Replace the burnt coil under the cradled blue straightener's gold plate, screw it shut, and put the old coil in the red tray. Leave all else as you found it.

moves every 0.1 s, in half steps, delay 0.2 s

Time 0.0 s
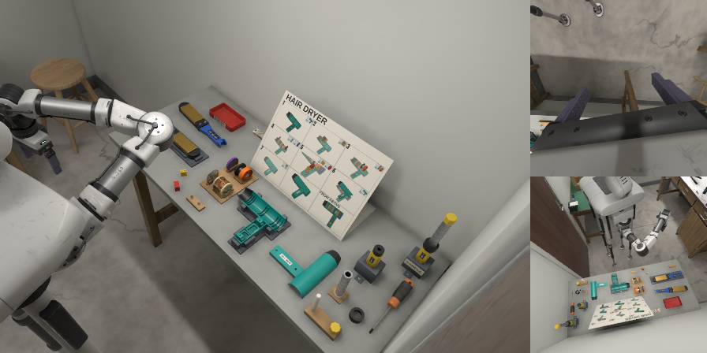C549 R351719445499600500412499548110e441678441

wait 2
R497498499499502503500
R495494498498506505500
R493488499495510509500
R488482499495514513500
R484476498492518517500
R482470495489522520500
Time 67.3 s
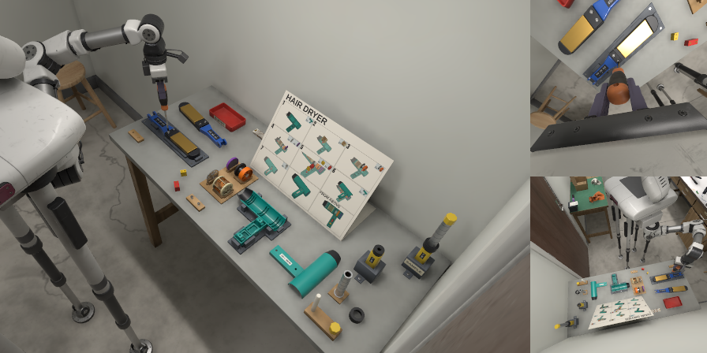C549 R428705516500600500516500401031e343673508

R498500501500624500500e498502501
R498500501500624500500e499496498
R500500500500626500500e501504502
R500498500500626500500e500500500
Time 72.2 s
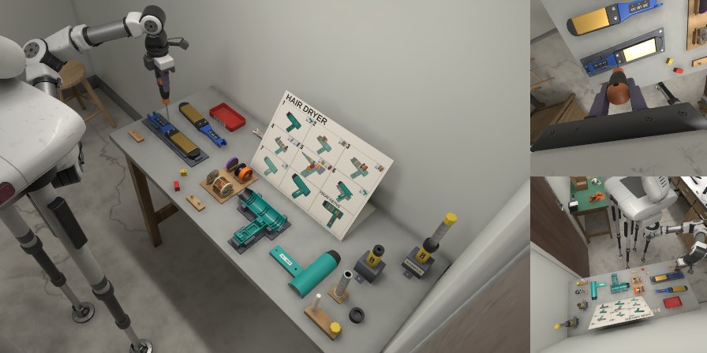C549 R430699518500600500554500416031e346670508

R503496503500614500500e504492498
R503496503500614500500e506504504
R504496505500614500500e506494499
R504496505500612500500e509506505
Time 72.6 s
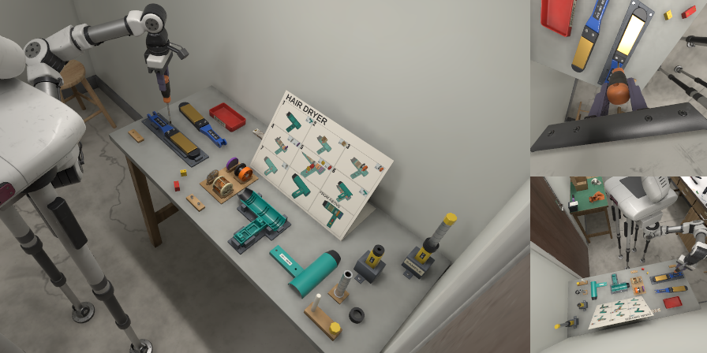C549 R431698519500600500479500402031e347670509

R504496505501612502500e506494499
R503498503501612502500e509506505
R503502503500610500500e502496499
R501508502500602500500e499508503
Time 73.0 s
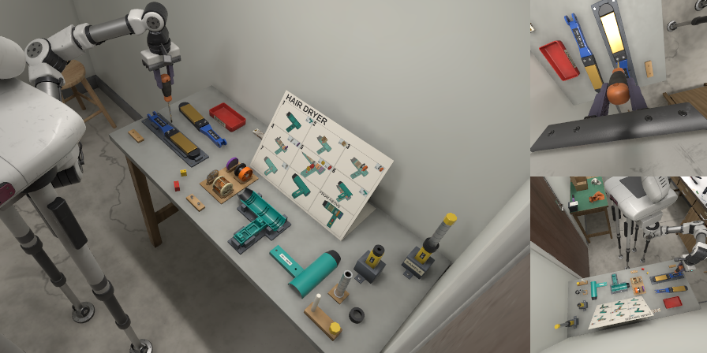C549 R431698520500600500416500445031e348670509

R501508502500580500500e500510504
R500508500500554500500e498504501
R500504500500526500500e495488494
R500504500e493482490
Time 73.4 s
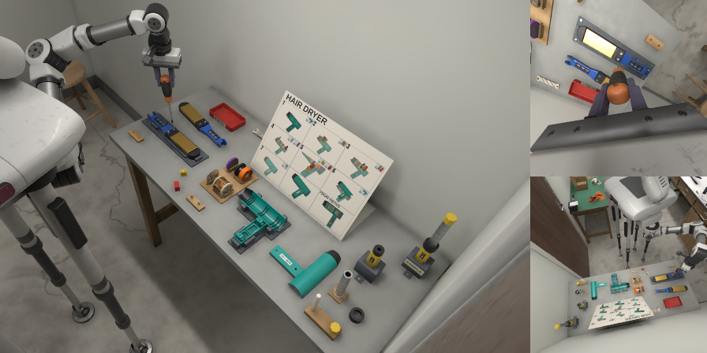C549 R432699520500600500401500510031e348672510

R500502500500502500500e495488494
hold
hold
hold
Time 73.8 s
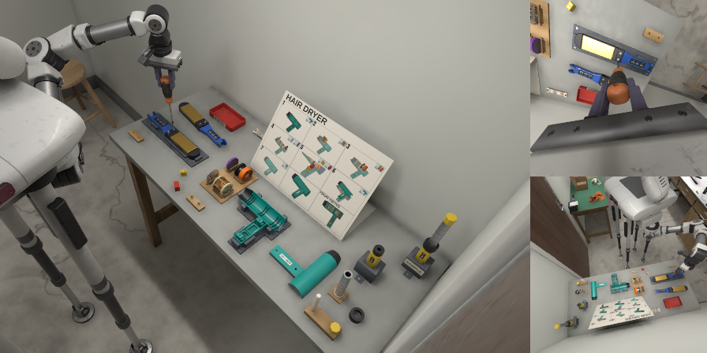C549 R432700521500600500402500522031e347669508

R502518499
R502536499
R500538500
R500526500
R500518500
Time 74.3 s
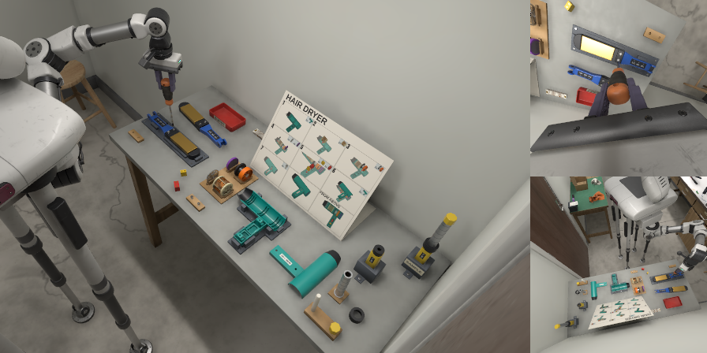C549 R432703520500600500402500522031e347671509

R500516500500492500500
R500512500500452500500
R500512500500408500500
R502512499500382500500
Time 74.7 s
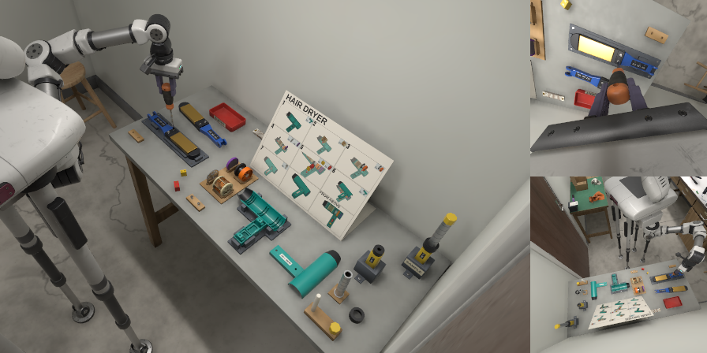C549 R432707520500600500402500521031e346672509

R500512500500376500500e494478487
R502512499498376501500e497488493
R500512500497376499500e498504501
R502510499499376498500e499504503
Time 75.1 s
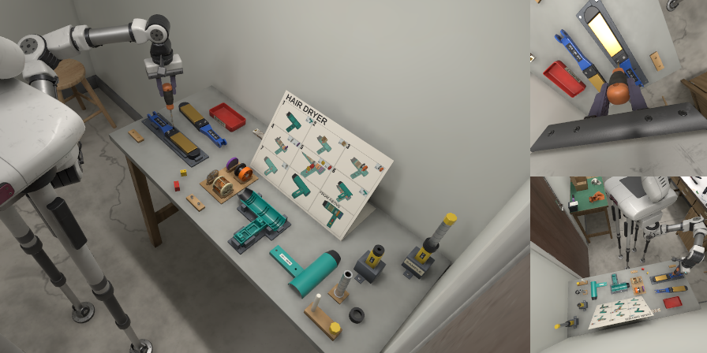C549 R432707520500600501412500453031e345666506

R502510499500374500500e499504503
R503510501498374501500e502506504
R501510502497374499500e499500498
R501510502499374498500e498504501
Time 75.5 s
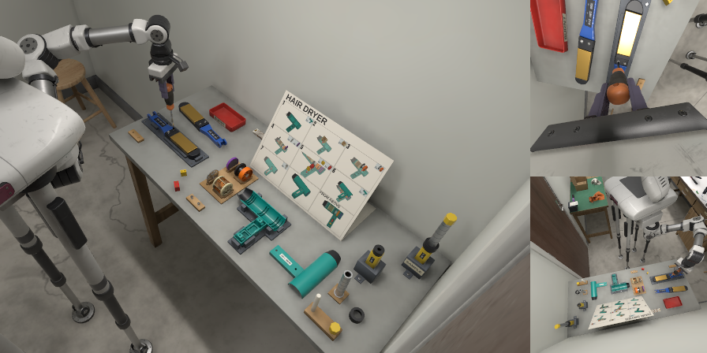C549 R432707520500600501477501403031e345665506

R500510500499374498500e497496497
R503510501498376501500e499506503
R501510502497376499500e498502501
R501510502497376499500e499506503
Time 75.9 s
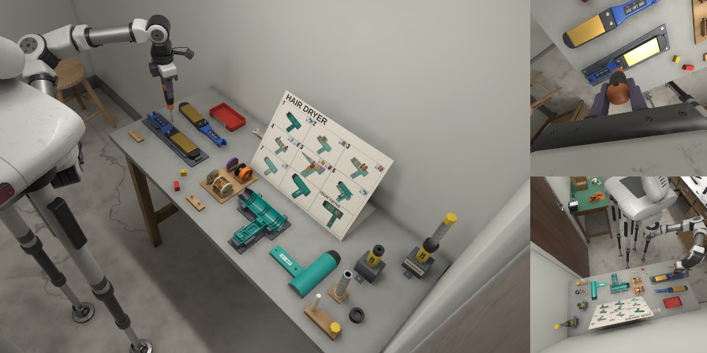C549 R432707520500600500559500419031e345665506

R500510500499374498500e497508503
R500510500500374500500e498504501
R501510502500374500500e500508504
R501510502497376499500e498502501
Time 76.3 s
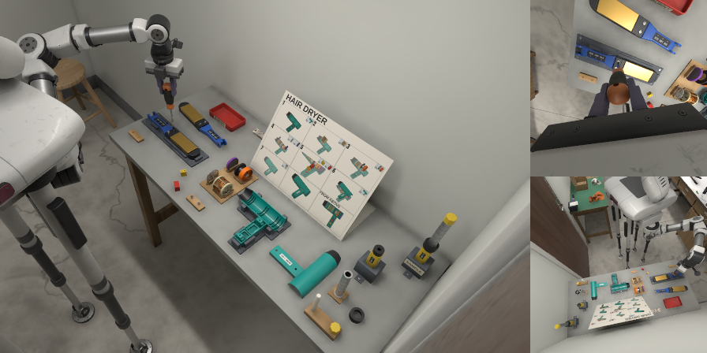C549 R432707521500600500600500490031e345665506

R501510502497376499500e499506503
R500510500499376498500e497490493
R500510500500382500500e495476485
R500510500500422500500
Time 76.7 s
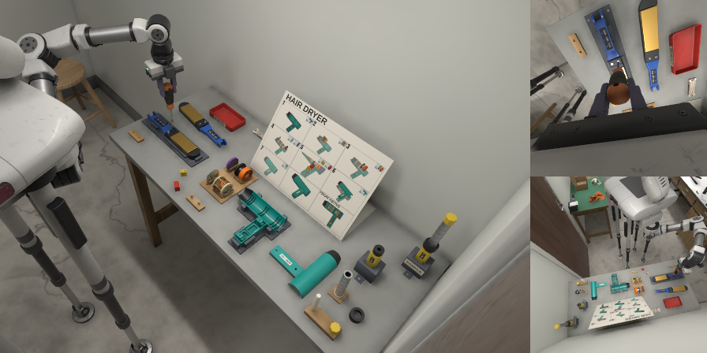C549 R432707521500600500573500568031e345665506

R501510502500466500500
hold
hold
hold
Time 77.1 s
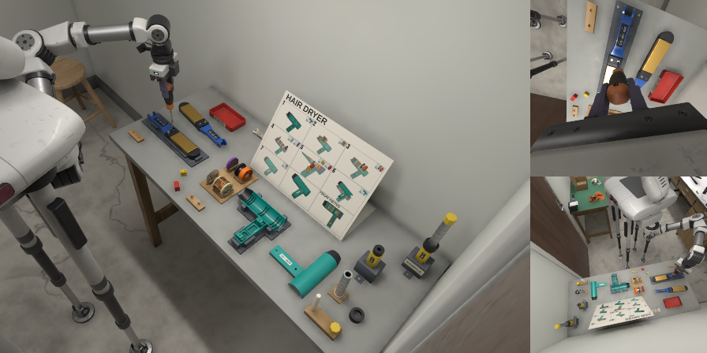C549 R432707521500600501526500596031e345661503

R498500501
R498490501499506498500
R500488500500546500500
R502492499500592500500
R502500499500620500500
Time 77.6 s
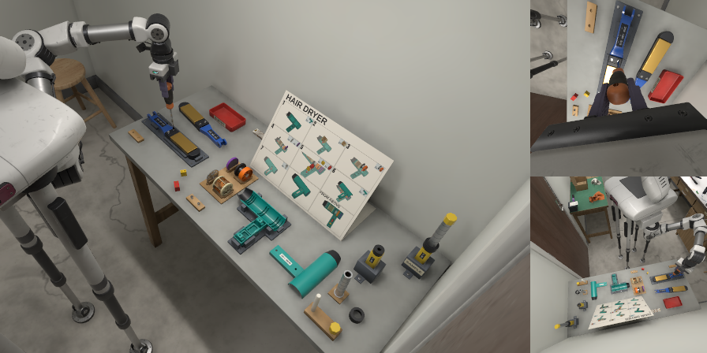C549 R432706521500600500529500596031e345661503

R501500502500624500500
R502498499500624500500e512552527
R502500499500624500500e510534517
R500502500500624500500e506516508
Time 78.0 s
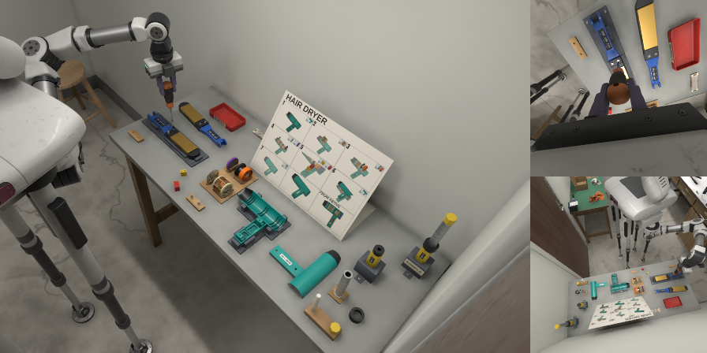C549 R432705521500600500589500546031e346668507

R499500498501624502500e503500501
R501498497500624500500e503504503
R501500497500624500500e499496498
R499500498500624500500e501504502
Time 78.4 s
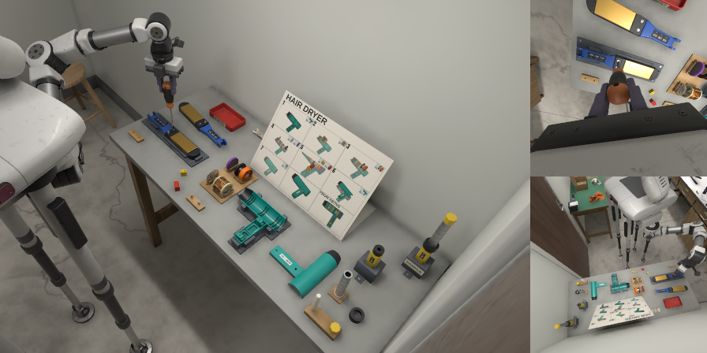C549 R432705520500600500593500463031e347673510

R497500499500626500500e499496498
R500500500500626500500e498504501
R498500501500624500500e497494497
R499498498500624500500e501506502
